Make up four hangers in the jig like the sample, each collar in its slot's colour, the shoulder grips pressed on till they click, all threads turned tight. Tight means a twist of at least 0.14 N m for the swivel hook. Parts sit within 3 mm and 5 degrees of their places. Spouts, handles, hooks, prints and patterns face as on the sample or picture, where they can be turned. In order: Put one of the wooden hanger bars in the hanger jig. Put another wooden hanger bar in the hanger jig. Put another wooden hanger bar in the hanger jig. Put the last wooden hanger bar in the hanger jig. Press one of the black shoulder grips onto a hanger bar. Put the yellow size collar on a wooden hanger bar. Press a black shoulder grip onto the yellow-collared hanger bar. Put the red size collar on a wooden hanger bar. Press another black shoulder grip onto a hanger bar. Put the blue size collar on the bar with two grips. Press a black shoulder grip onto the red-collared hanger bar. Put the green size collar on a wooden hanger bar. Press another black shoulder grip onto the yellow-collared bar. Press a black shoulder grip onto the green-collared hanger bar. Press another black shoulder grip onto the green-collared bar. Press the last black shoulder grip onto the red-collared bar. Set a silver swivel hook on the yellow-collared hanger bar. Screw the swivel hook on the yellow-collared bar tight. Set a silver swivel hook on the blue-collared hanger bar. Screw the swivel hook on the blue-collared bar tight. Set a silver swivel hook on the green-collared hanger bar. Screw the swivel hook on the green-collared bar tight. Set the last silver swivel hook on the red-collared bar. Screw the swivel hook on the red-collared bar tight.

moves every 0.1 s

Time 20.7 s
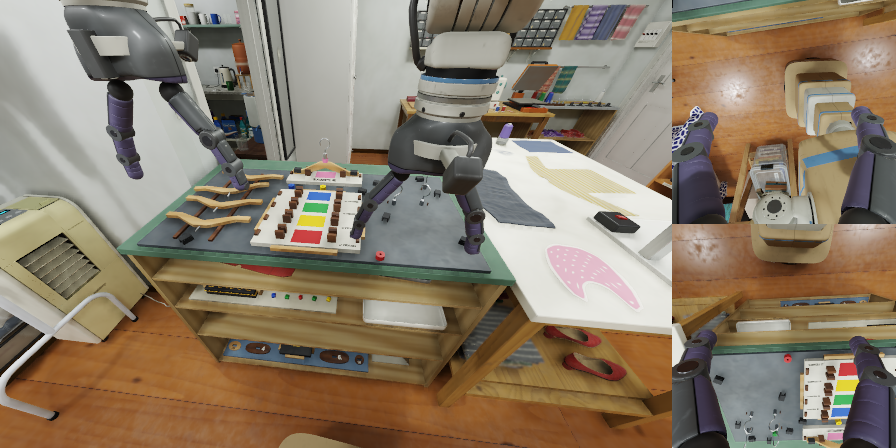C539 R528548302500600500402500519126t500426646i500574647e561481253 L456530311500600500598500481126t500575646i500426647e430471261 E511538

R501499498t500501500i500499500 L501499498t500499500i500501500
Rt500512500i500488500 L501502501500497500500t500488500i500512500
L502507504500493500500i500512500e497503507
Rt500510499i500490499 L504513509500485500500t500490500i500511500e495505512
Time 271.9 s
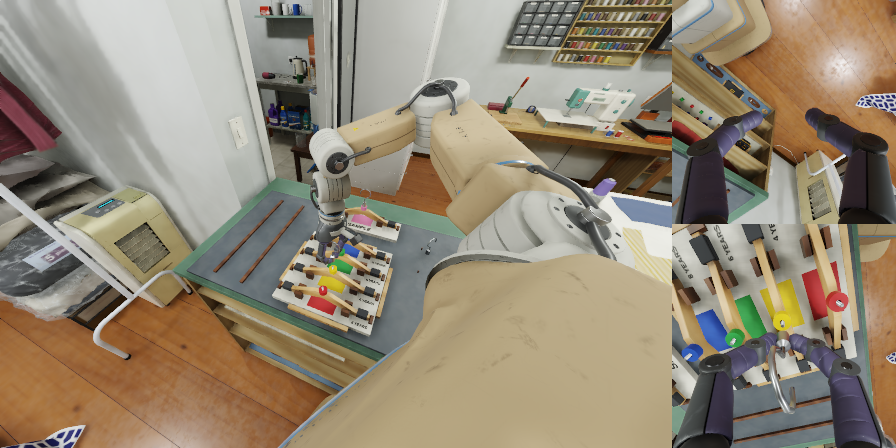C543 R500622346500600500430500428008t500487646i500511646e548530352 L394604239500600500409500458041t500529646i500471646e387518189 E452543

R502498499
hold
hold
hold
R499503499499500499500
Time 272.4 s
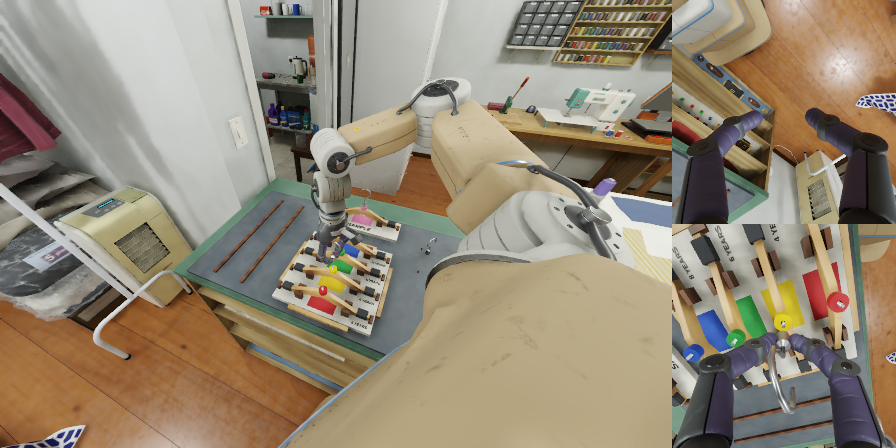C543 R501622346500600500430500428008t500487646i500511646e549530352 L394604239500600500409500458041t500529646i500471646e387518189 E452543

R499508500498501499500
R499514500
R500516499
R501514498
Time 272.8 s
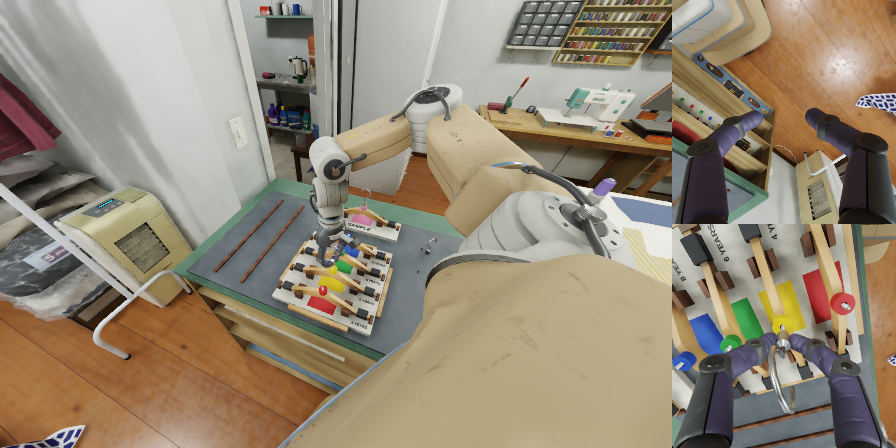C543 R500627346501600498430499429008t500487646i500511646e547533352 L394604239500600500409500458041t500529646i500471646e387518189 E452543

R501510498500500500500
R501507499
R500505499
hold
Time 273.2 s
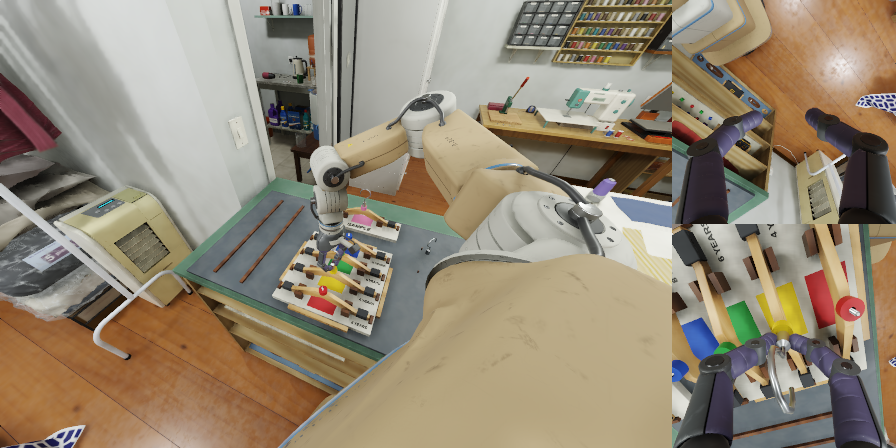C543 R500631346501600498430499429007t500487645i500511646e546535352 L394604239500600500409500458041t500529646i500471646e387518189 E452543

hold
hold
R500500499500516500500t500519491i500474486
R501500499500533500500t500529483i500460473
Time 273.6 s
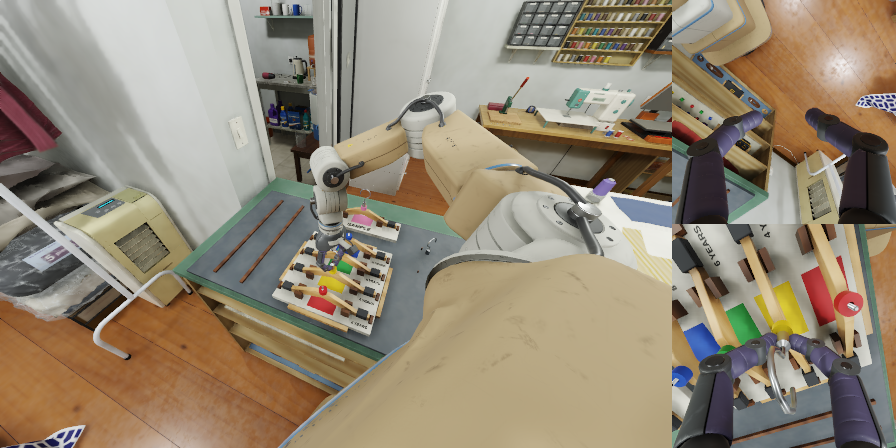C543 R500631346501600498420499440007t500487645i500511646e546536352 L394604240500600500409500458041t500529646i500471646e387518190 E452543

R501500499500547500500t500532480i500457468
R501500499500552500500i500456467e502503500
R501500498500555500500 Le499504501
R501499498500555500500t500530481
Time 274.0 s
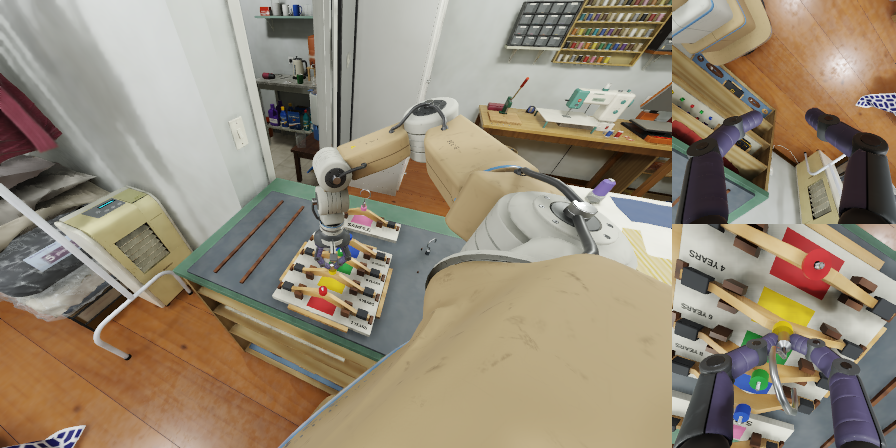C543 R500632346499600498400499508006t500488645i500511646e548537352 L394604239500600500409500458041t500529646i500471646e386518190 E452543

R501499498500556500500
R501500499500555500500
R501499498500549500500e498502501
R501499498500541500500
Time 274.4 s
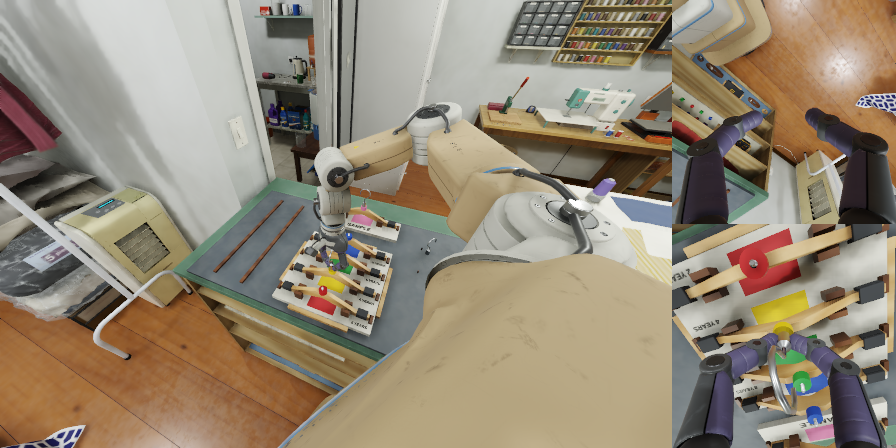C543 R500632346498600499431499573006t500488645i500511646e550539352 L394604239500600500409500458041t500529646i500471646e386519189 E452543

R500499498500525500500
R500499499500511500500
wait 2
Rt500524487i500464478
R501497498t500508496i500486494
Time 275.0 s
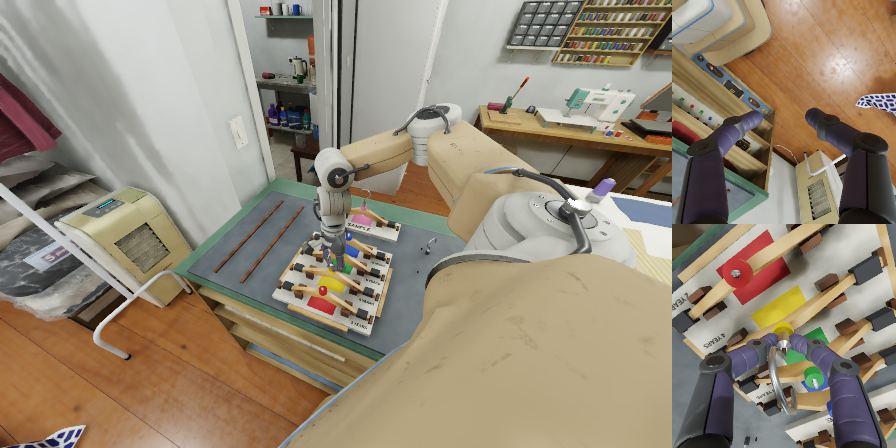C543 R500632346498600500444499583006t500488645i500511646e550540352 L394604239500600500409500458041t500529646i500471646e386519190 E452543

Rt500499500i500501500
R500496498500496500500t500497500i500503500
R500496499500482500500t500496500i500504500
R500497499500466500500
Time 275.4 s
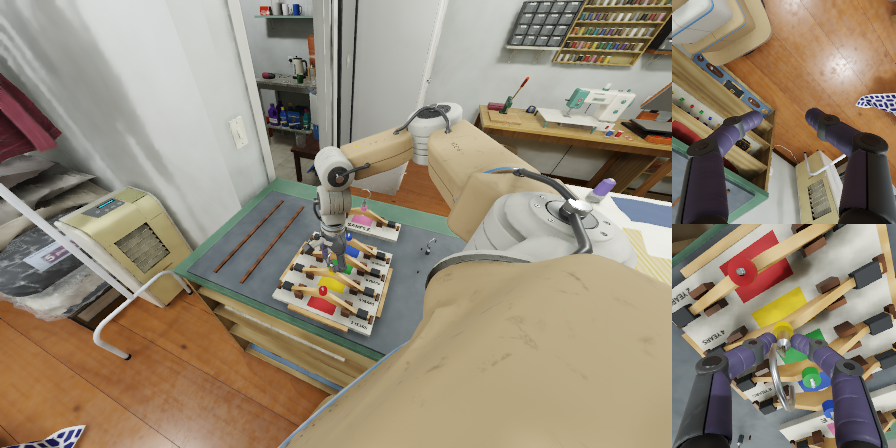C543 R500631346498600499436499577013t500484645i500514646e550539352 L394604239500600500409500458041t500529646i500471646e386519189 E452543

R500498499500454500500t500499500
R500499499500447500500i500503500e493493500
R500499499500445500500t500500501
R501498499500443500500t500499501
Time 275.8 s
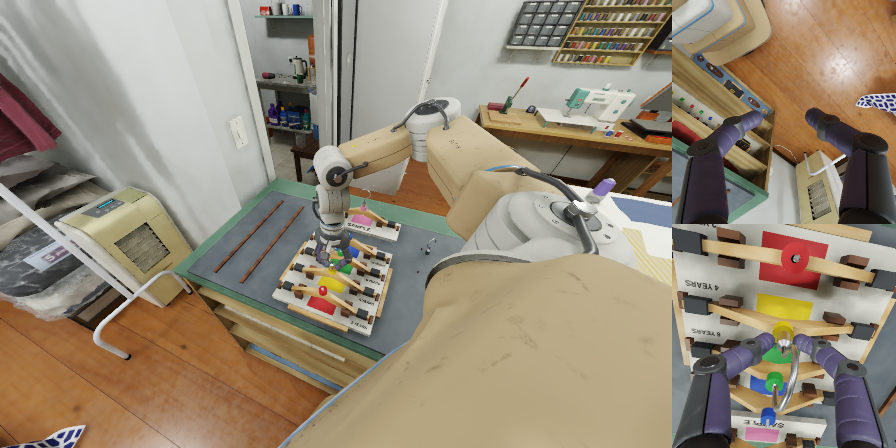C543 R500631346499600498401499515017t500483645i500517646e548537352 L394604239500600500409500458041t500529646i500471646e386519189 E452543

R501498498500444500500i500502500
R501498498500442500500t500499500i500501500
R500499499500442500500t500499500
R500499499501444500500t500499500e490494499
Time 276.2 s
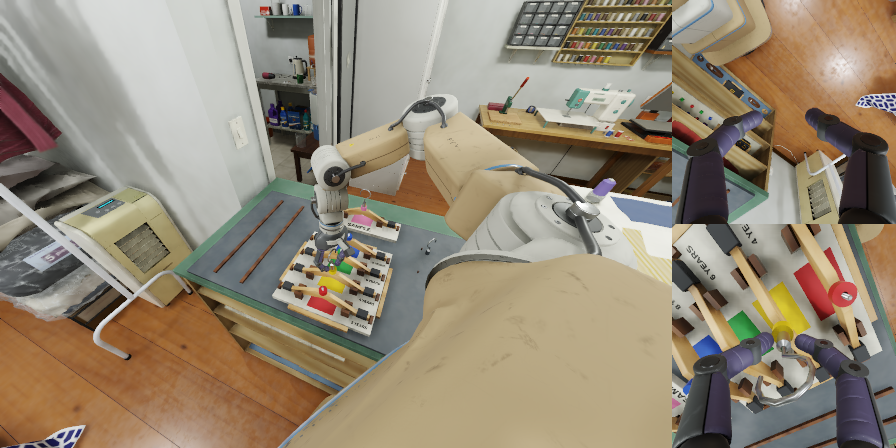C543 R500631346501600497421499439020t500482646i500518646e547536352 L394604239500600500409500458041t500529646i500471646e386519189 E452543

R500498499501443500500
R500498498500444500500
R501498499500442500500
R501499499500443500500e493494499
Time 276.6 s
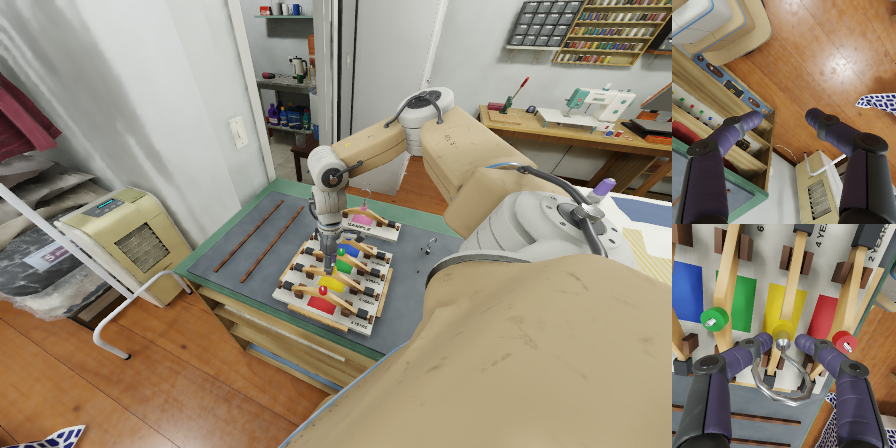C543 R500631346502600499490499401020t500481646i500518646e545534352 L394604239500600500409500458041t500529646i500471646e387518189 E452543

R500499499500443500500
R500498498500442500500
R501498498500442500500
R501498498500443500500
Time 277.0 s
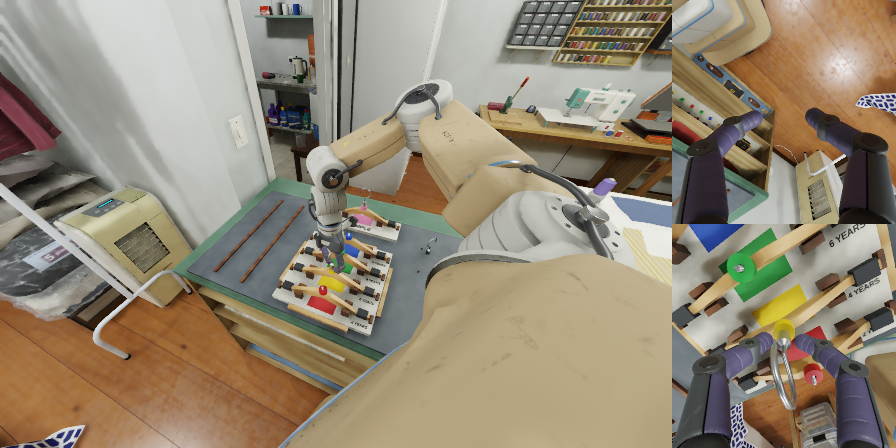C543 R500630346502600501566499425020t500481646i500518646e543531352 L394603239500600500409500458041t500529646i500471646e387518189 E452543

R501499499500444500500
R500499499500443500500e502504501
R500499499500443500500
R501499498500444500500
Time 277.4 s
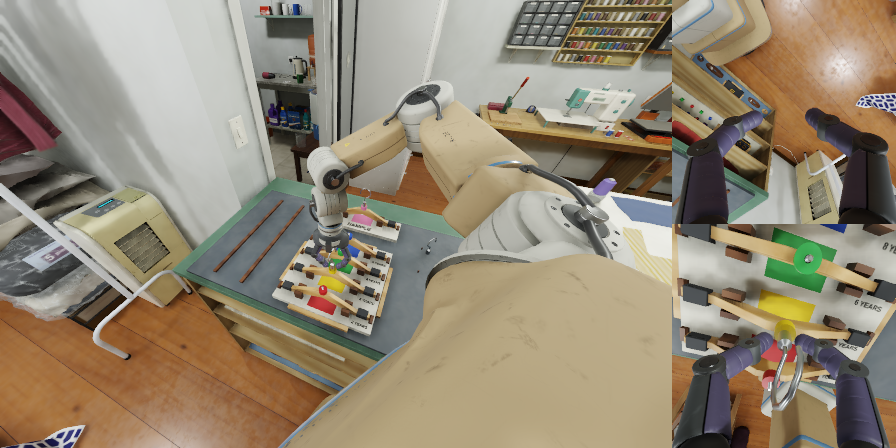C543 R500630346502600502600499496020t500481646i500518646e544532352 L394603239500600500409500458041t500529646i500471646e387518189 E452543

R501498499500443500500
R501498499500442500500e504503501
R501498499500443500500
R501499499500445500500
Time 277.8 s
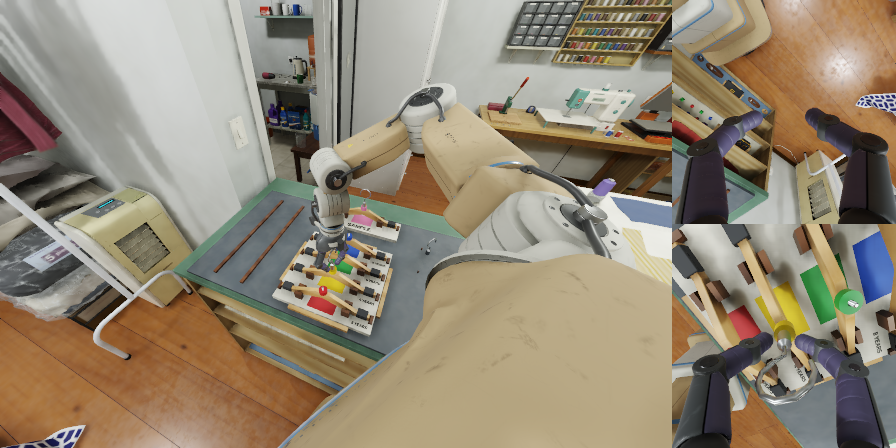C543 R500631346500600502571499570020t500481646i500518646e546533352 L394604239500600500409500458041t500529646i500471646e386519189 E452543

R501499499500449500500
R500499499500456500500
R500498499500474500500
R500498499500489500500
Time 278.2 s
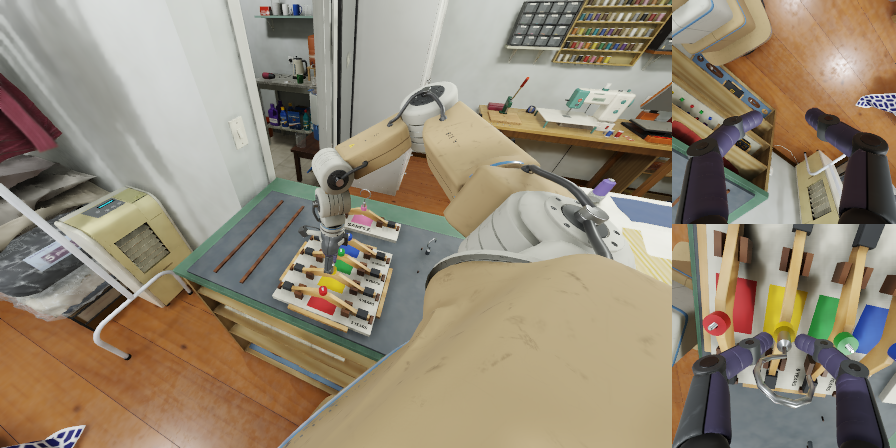C543 R500631346499600502520499598020t500481646i500518646e546532352 L394604239500600500409500458041t500529646i500471646e386519189 E452543

hold
R501499498
Rt500505500i500495500
R501499499499500499500
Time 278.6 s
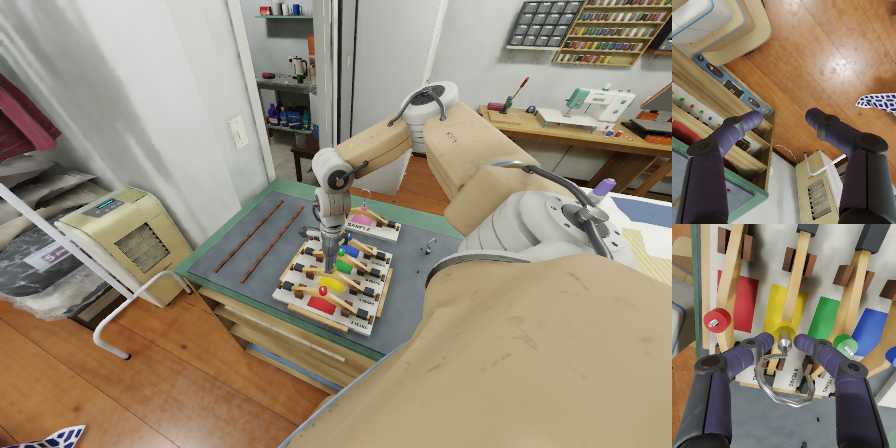C543 R500631346499600501518499598016t500484646i500516647e546532352 L394604239500600500409500458041t500529646i500471646e386519189 E452543

R501499500498499499500t500505500i500495500
R501499500t500505500i500495500
Rt500501500i500495500
R501500499t500511495i500482492
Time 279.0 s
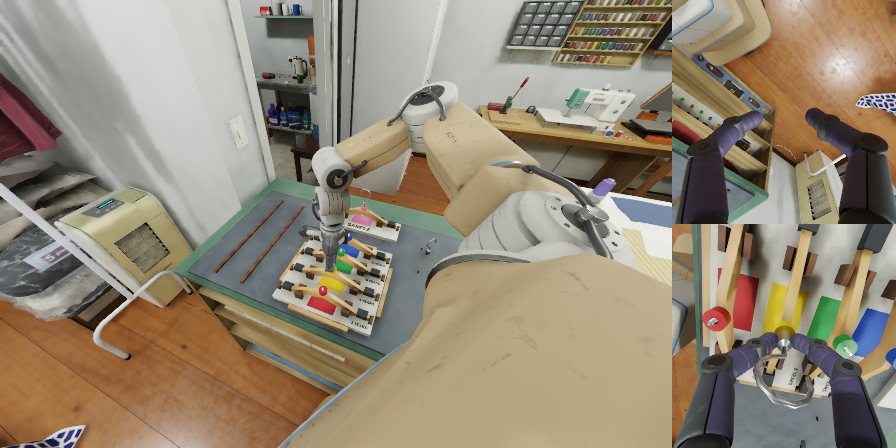C543 R500631346499600500517500599010t500486646i500513647e546532352 L394604239500600500409500458041t500529646i500471646e386519189 E452543

R501500499500502499500t500523487i500466479
R501500499500516499500t500533478i500457466
R500499499500533500500t500532480i500458468
R500499499500547500500i500457468
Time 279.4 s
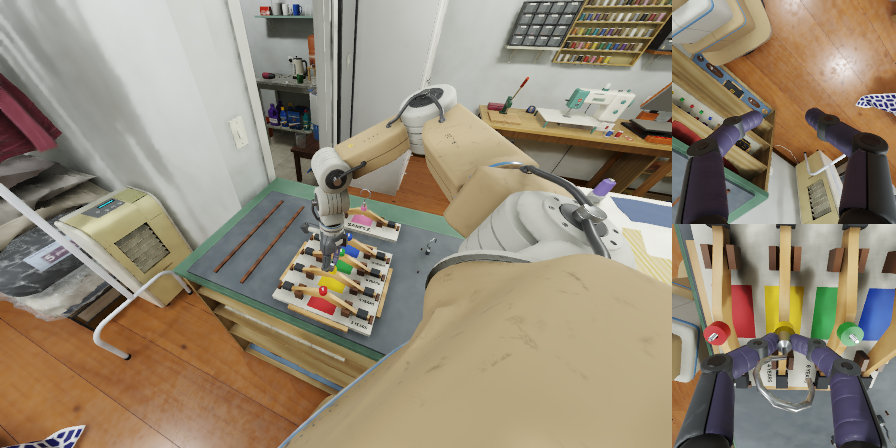C543 R500632346500600500547500588006t500489645i500511646e546533352 L394604239500600500409500458041t500529646i500471646e386519189 E452543

R500499499500553500500
R500498499500556500500
R501499499500556500500e500503500
R500499499500557500500
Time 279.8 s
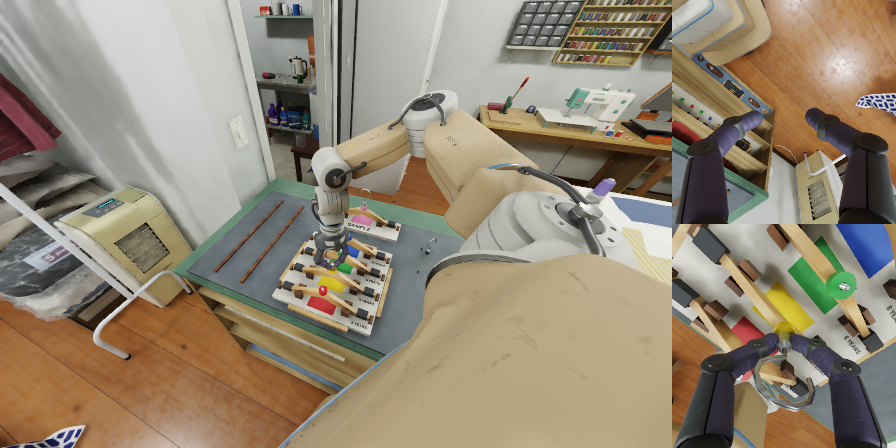C543 R500631346500600499596500529006t500489645i500511646e547535352 L394604239500600500409500458041t500529646i500471646e386518189 E452543

R500498498500556500500
R500499499500556500500
R501499499500557499500
R501498499500557499500e498502500
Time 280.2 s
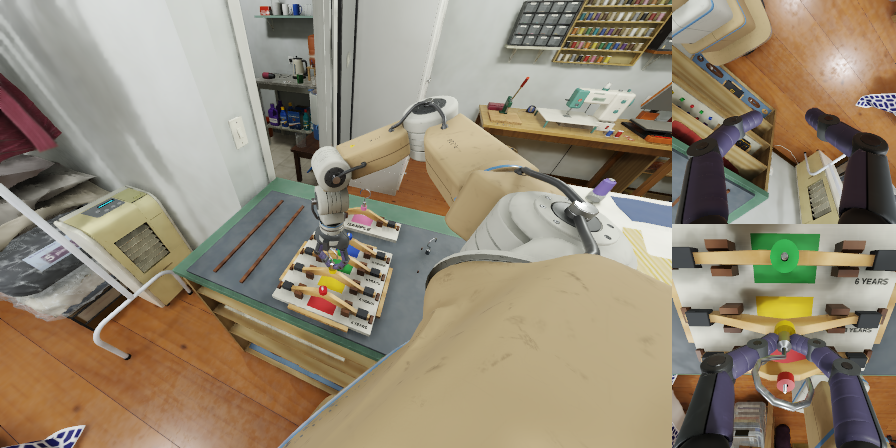C543 R500631346500600499587499451006t500489645i500511646e547537352 L394604239500600500409500458041t500529646i500471646e386518189 E452543

R501499499500556500500
R500499499501557500500
R501499499500556500500
R501499499500558500500
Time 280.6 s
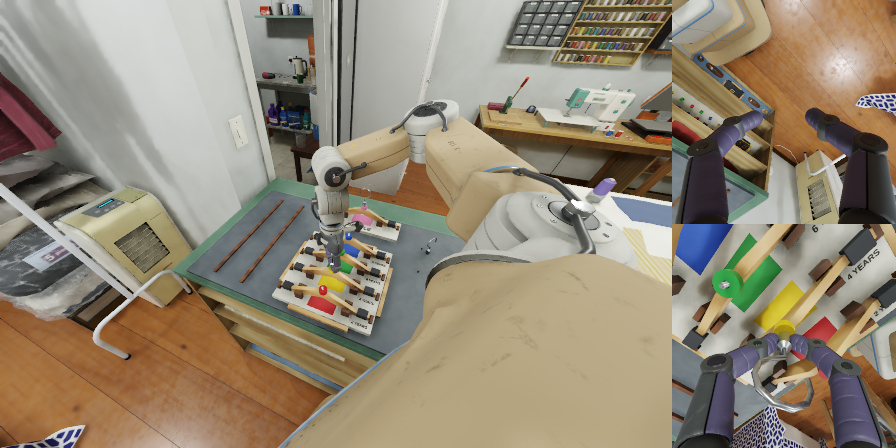C543 R500631346500600499524499403006t500489645i500511646e548538352 L394603239500600500409500458041t500529646i500471646e387518189 E452543

R501499499500558500500e498502501
R501499499500556499500
R501498499500557500500
R501499499500556500500e498499500 Le500501502
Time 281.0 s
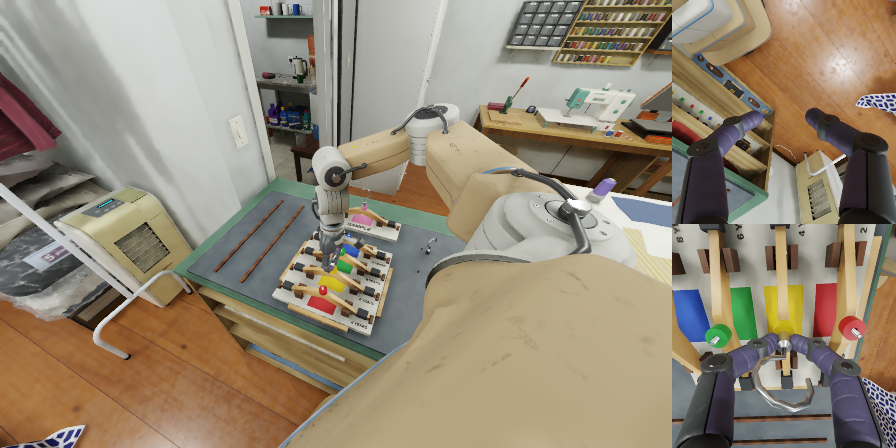C543 R501631346500600499447499415006t500489645i500511646e549540352 L394604239500600500409500458041t500529646i500471646e387518189 E452543

R501499499500556500500
R501498499500557499500
R501499498500556499500e497501500
R500499498500556500500
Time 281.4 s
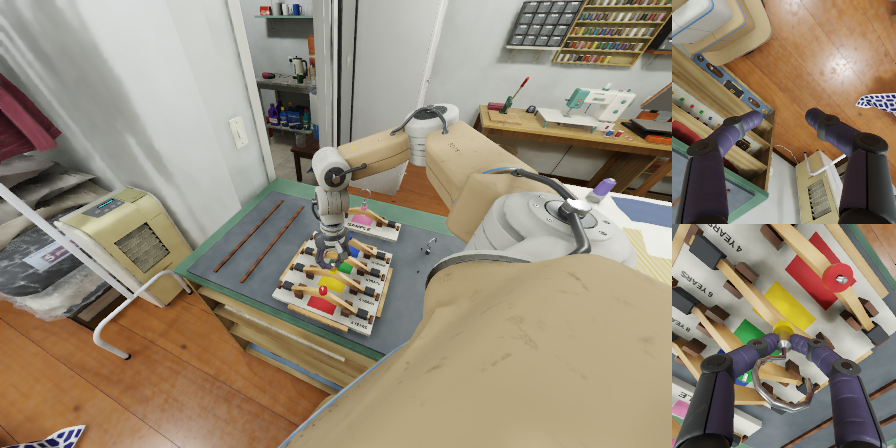C543 R501632346500600499402500479006t500489645i500511646e548540352 L394604239500600500409500458041t500529646i500471646e386519189 E452543

R500498499501557500500e496497501
R501499499500557500500
R501499499500557500500
R501498498500551500500e499502500
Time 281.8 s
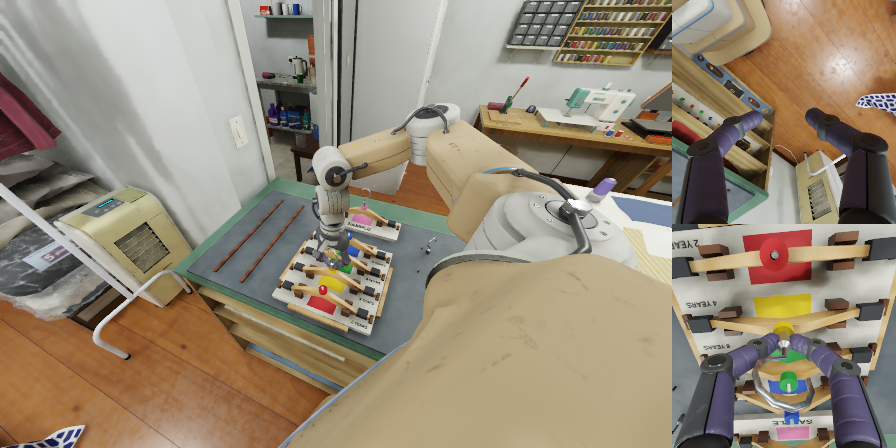C543 R501631346500600500417500556006t500489645i500511646e549540352 L394603239500600500409500458041t500529646i500471646e387518189 E452543

R501499498500543499500
R500499498500526500500
R500499499500510500500
hold
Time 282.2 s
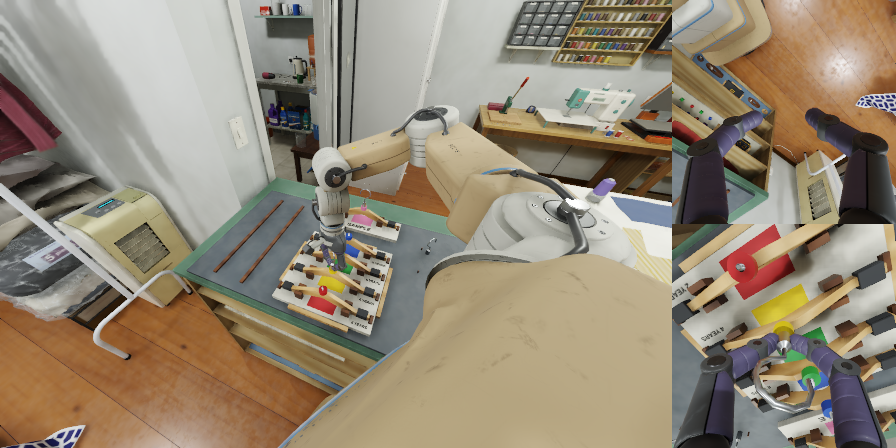C543 R501632346500600500439500579006t500489645i500511646e549540352 L394604239500600500409500458041t500529646i500471646e386519189 E452543

hold
Rt500524487i500465478
R500498498t500509496i500487494
Rt500499500i500501500
R500498499t500497500i500503500
Rt500496500i500504500
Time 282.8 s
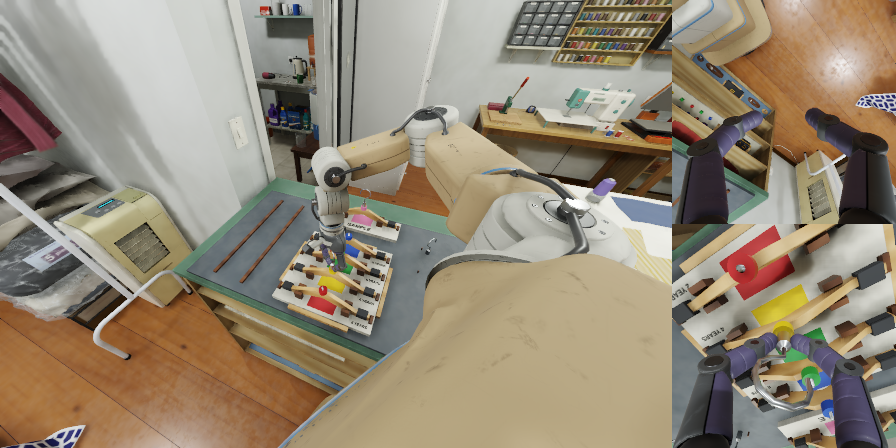C543 R500631346500600500439500579012t500485645i500514646e549540352 L394604239500600500409500458041t500529646i500471646e386519189 E452543

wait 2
Rt500499500i500502500
Rt500498500i500502500
hold
R501498498500497500500
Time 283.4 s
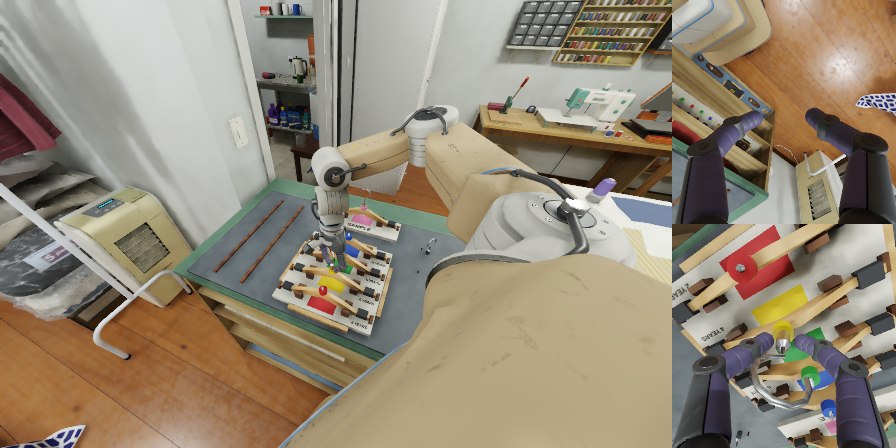C543 R500631346500600500438500579019t500482645i500518646e549540352 L394604239500600500409500458041t500529646i500471646e386519189 E452543

R501498498500483500500
R501498499500467500500i500501500
R500498499500453500500e496496500
R500498499500447501500
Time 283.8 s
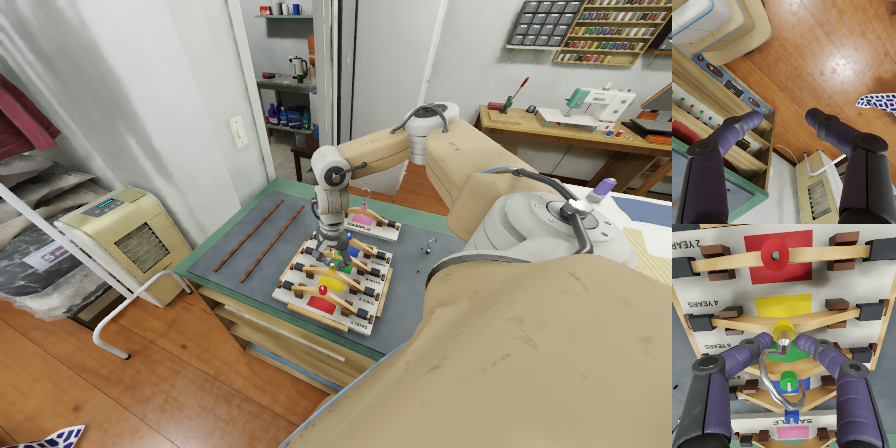C543 R500630346500600500408500539020t500482645i500518646e548539352 L394603239500600500409500458041t500529646i500471646e386518189 E452543

R500498499500444500500
R501498499500442500500e496495501
R501499498500442500500
R500499498500442501500
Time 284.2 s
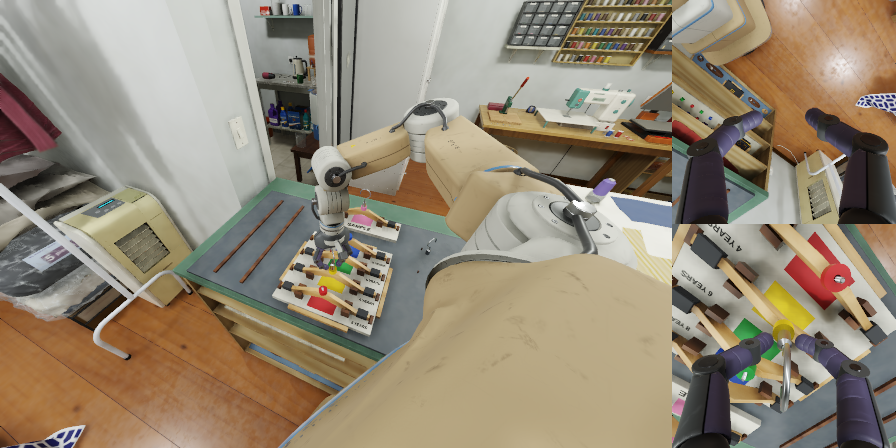C543 R501631346500600499409500459020t500482645i500519646e548538352 L394604239500600500409500458041t500529646i500471646e386518189 E452543

R501499499500444500500e497495501
R501498499501444500500
R500498499501443500500
R500498499500442500500
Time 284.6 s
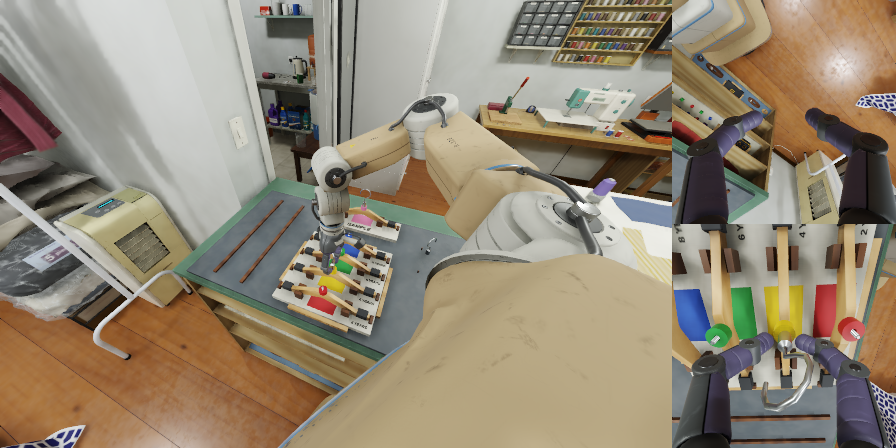C543 R501631346500600500466500406020t500482645i500519646e547536352 L394604239500600500409500458041t500529646i500471646e386518189 E452543

R500498499500442500500e496494500
R501499498500442500500
R501499498500443500500
R501499499500443500500e497495500
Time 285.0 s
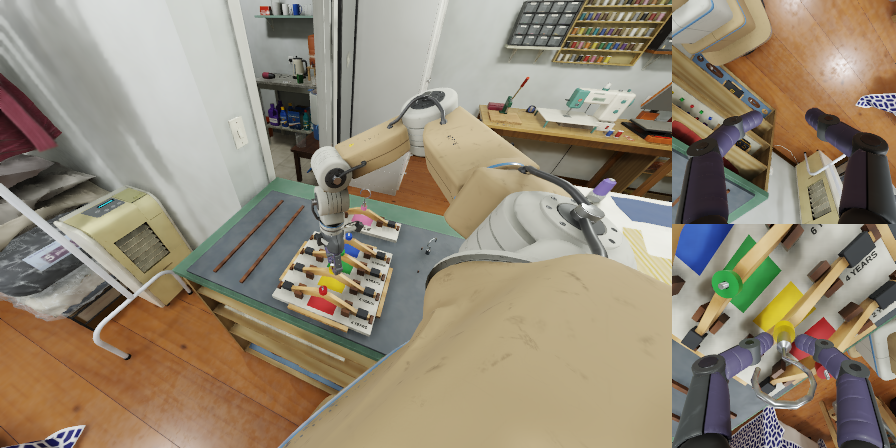C543 R501631346500600500545499411020t500482645i500519646e546534352 L394604239500600500409500458041t500529646i500471646e386518189 E452543

R500498499500443501500
R500498499500442501500
R501498499500443500500
R501499499500442500500
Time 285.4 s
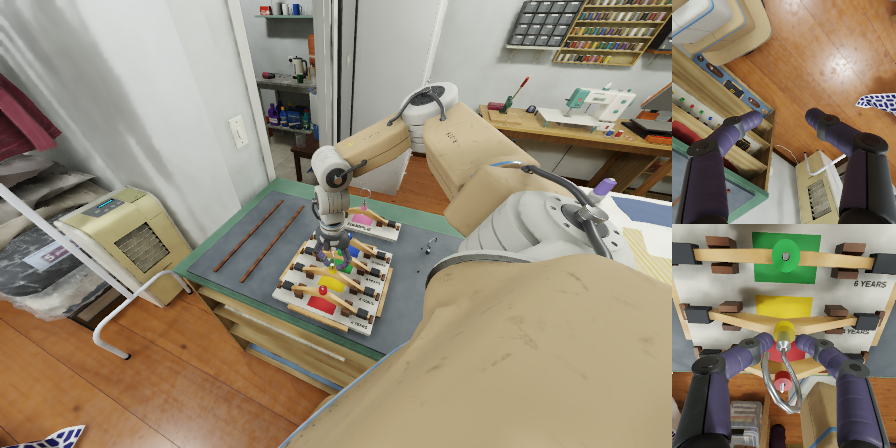C543 R501631346500600499596500472020t500482645i500519646e546532352 L394603239500600500409500458041t500529646i500471646e386518189 E452543

R500498499500444500500
R500498499501443501500
R501499499501442501500e500505500
R501499498500442500500
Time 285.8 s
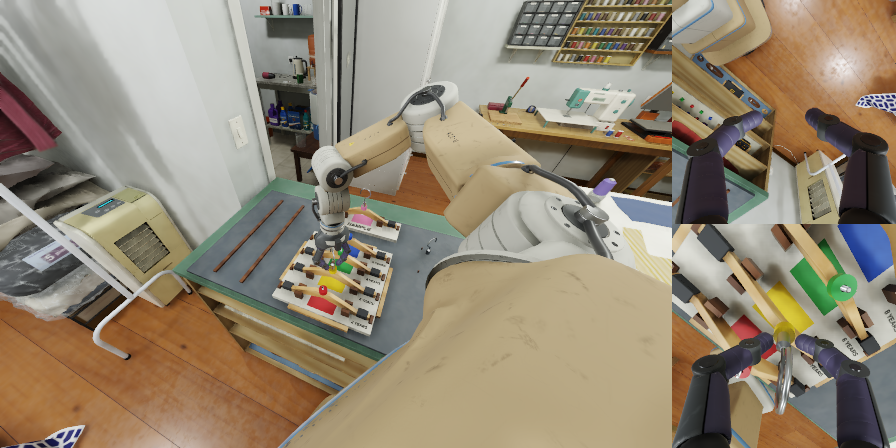C543 R501631346500600500586500550020t500482645i500519646e546532352 L394603239500600500409500458041t500529646i500471646e387518189 E452543

R501499498500444500500
R500498499500444500500
R500498499500449500500
R501498499500456500500
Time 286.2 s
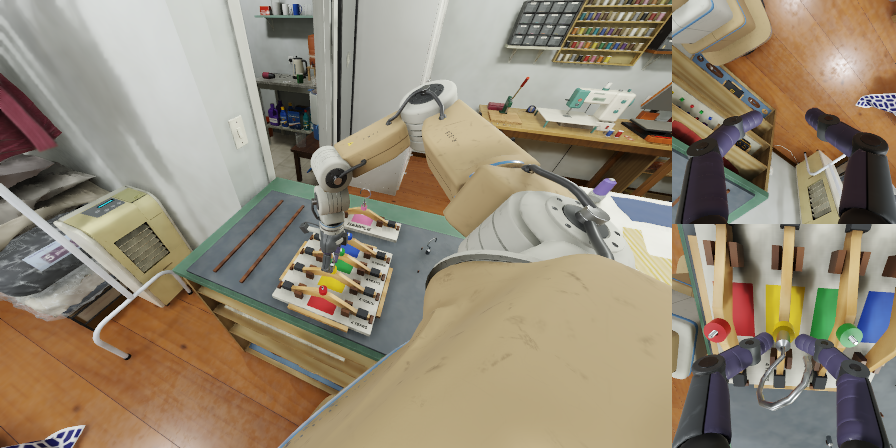C543 R501631346500600500529500596020t500482645i500519646e545531352 L394603239500600500409500458041t500529646i500471646e387518189 E452543

R501499499500473500500
hold
hold
hold
R500498499500499501500t500504500i500496500
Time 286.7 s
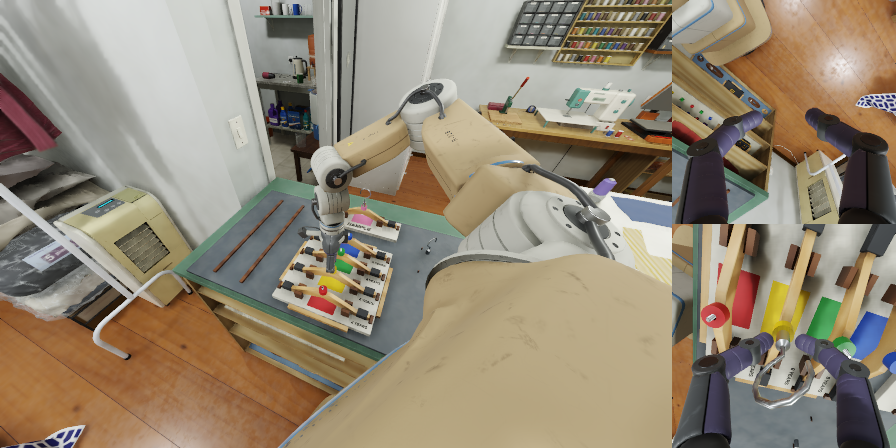C543 R501631346500600500512500599020t500482645i500519646e545531352 L394603239500600500409500458041t500529646i500471646e386518189 E452543

hold
Ri500496500
Rt500504500i500496500
R500499499i500496500
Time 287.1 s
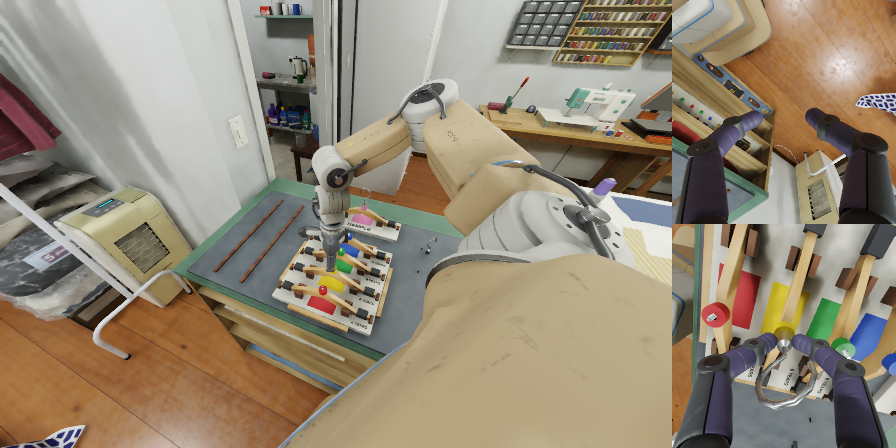C543 R500631346499600500511501599012t500486646i500514646e546531352 L394603239500600500409500458041t500529646i500471646e386518189 E452543

R500500499t500499500i500496500
Rt500510495i500483492
R501499498501502500500t500523488i500467480
R501499498500517500500t500532480i500458468
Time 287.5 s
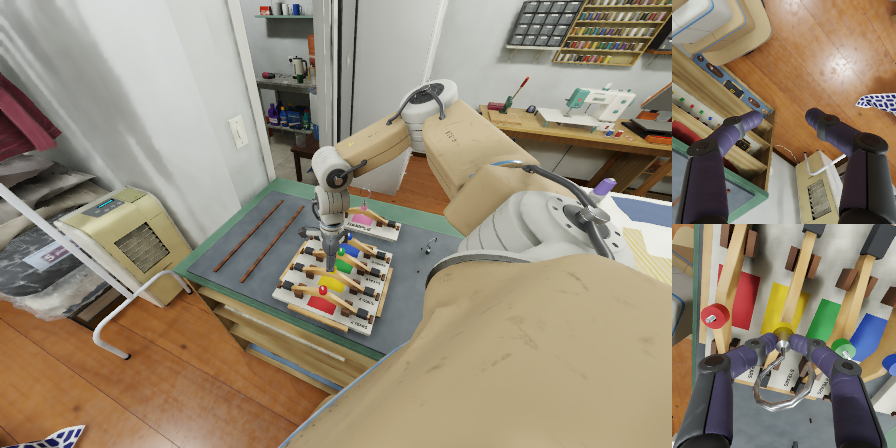C543 R500631346500600500512500599007t500487645i500511645e546531352 L394603239500600500409500458041t500529646i500471646e387518189 E452543

R500499499500534500500i500459469
R500498499500547500500t500531481i500458469
R500498499500554500500e498503500
R500498498500557500500t500530482
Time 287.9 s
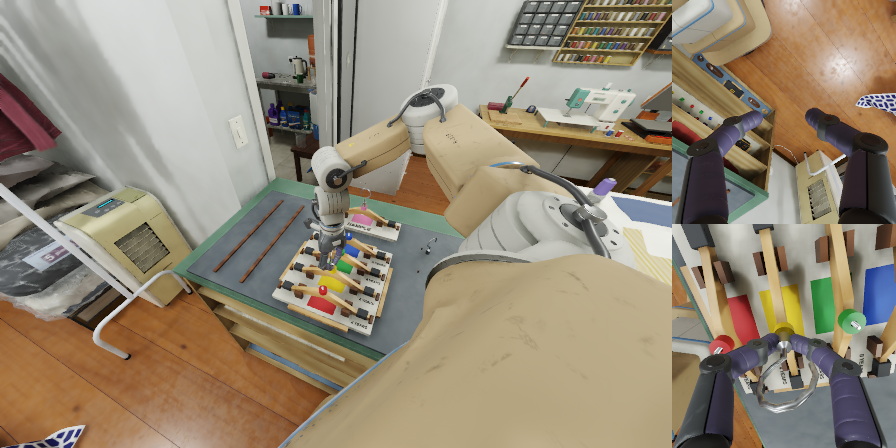C543 R500631346500600500566500575006t500489644i500511645e546533352 L394603239500600500409500458041t500529646i500471646e386518189 E452543

R500499498500557500500
R501498499500558500500
R501498500500558500500
R500498499500558500500e498502500
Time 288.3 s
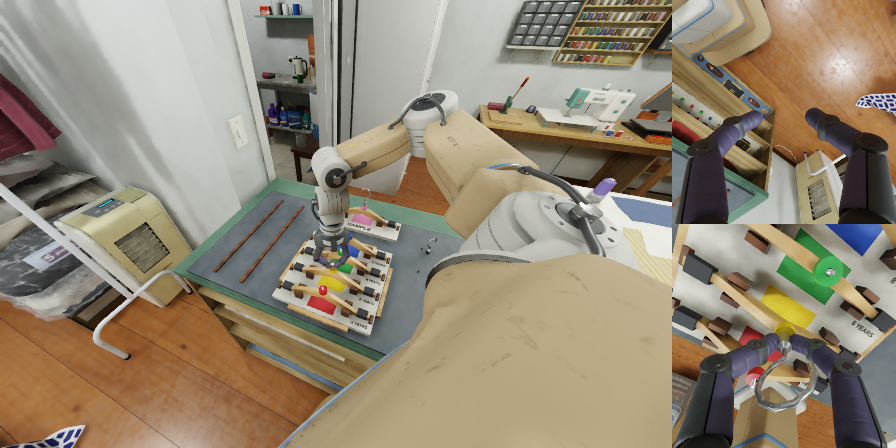C543 R500631346500600500600500504006t500489644i500511645e547535352 L394603239500600500409500458041t500529646i500471646e386518189 E452543

R500499499500558500500
R500498499500558500500
R501498499500559500500
R500498499500557500500
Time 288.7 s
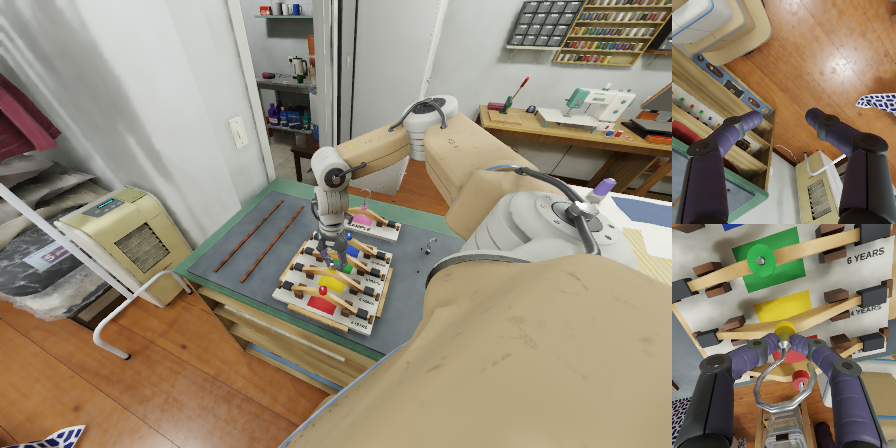C543 R500631346500600500570500428006t500489644i500511645e547537352 L394604239500600500409500458041t500529646i500471646e386519189 E452543

R500499498500556500500
R500498499500557500500e499502500
R501499499500558500500
R501498499501559500500
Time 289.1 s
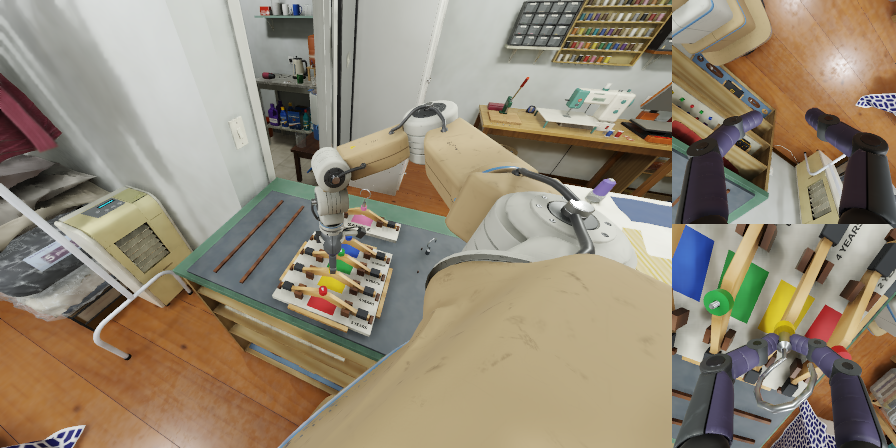C543 R500632346500600499496499400006t500489644i500511645e548539352 L394604239500600500409500458041t500529646i500471646e386519189 E452543

R501499499501557500500
R501498499500558500500
R501498499500557500500e498497500
R501499499500558500500
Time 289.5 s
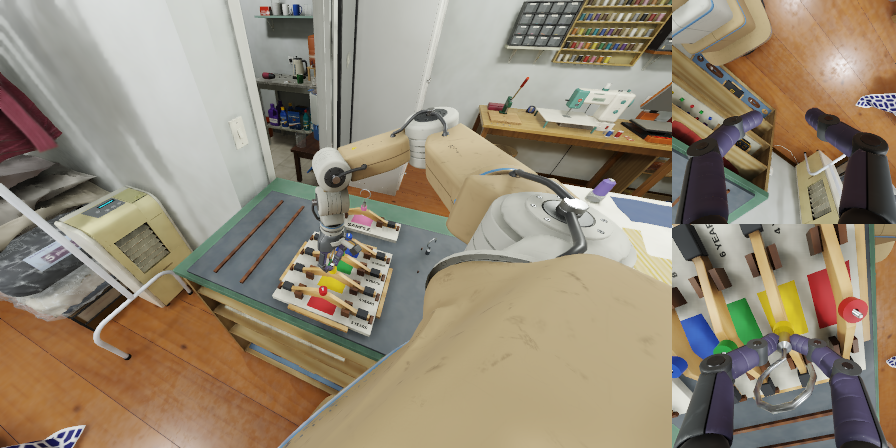C543 R501632346500600500425500434006t500489644i500511645e549541352 L394604239500600500409500458041t500529646i500471646e386519189 E452543

R500498499500558500500e496498501
R501499498500557500500
R501498498500557500500
R501498498500557500500e497497500 Le500499502
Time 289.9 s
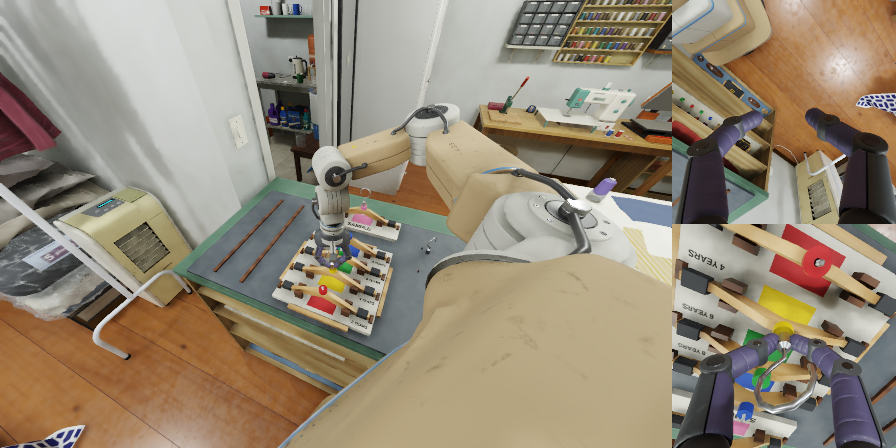C543 R501631346500600500401500510006t500489644i500511645e549540352 L394603239500600500409500458041t500529646i500471646e387518189 E452543

R500498499500557500500
R500498499500551500500e495498501
R501499498500544500500
R500498498500527500500
